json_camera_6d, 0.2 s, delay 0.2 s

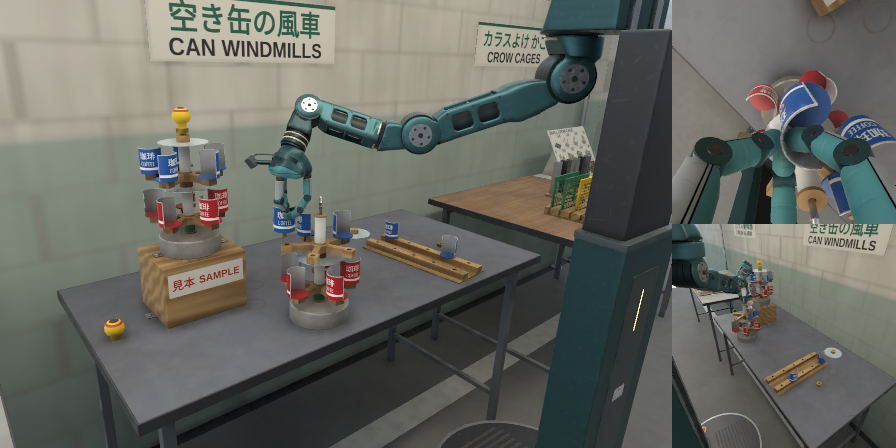R -110 -27 1179, -4 94 33, 49 -27 83, 0, tips 0 -8 151, 8 5 152, -6 4 152. Base. Camera 643, 2 -95 -32
{"arm": {"position": [-0.110, -0.027, 1.179], "rotation": [-0.870, -0.201, 0.451, 0.492, -0.270, 0.828], "gripper": 0.000, "thumb": [0.000, -0.008, 0.151], "index": [0.008, 0.005, 0.152], "middle": [-0.006, 0.004, 0.152]}, "base": [0.000, 0.000, 0.000]}

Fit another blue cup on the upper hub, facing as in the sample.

{"arm": {"position": [-0.107, -0.024, 1.174], "rotation": [-0.856, -0.179, 0.484, 0.516, -0.259, 0.816], "gripper": 0.000, "thumb": [0.000, 0.000, 0.147], "index": [-0.007, -0.002, 0.143], "middle": [0.008, 0.000, 0.144]}, "base": [0.000, 0.000, 0.000]}
